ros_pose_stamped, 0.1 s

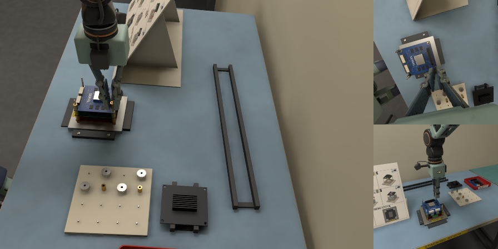R 462 101 94, 5 0 -100, 100 0 5, 8. Base. Camera 585 -499 675, 6 68 -73, 100 1 9
pose: {position: {x: 0.4618, y: 0.1012, z: 0.0936}, orientation: {x: 0.709, y: 0.705, z: 0.016, w: 0.017}}
gripper: {position: 0.0080}
base: {forward: 0.0000, left: 0.0000, turn_left: 0.000}

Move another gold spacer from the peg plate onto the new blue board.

pose: {position: {x: 0.4618, y: 0.1012, z: 0.0890}, orientation: {x: 0.709, y: 0.705, z: 0.005, w: 0.009}}
gripper: {position: 0.0000}
base: {forward: 0.0000, left: 0.0001, turn_left: 0.000}
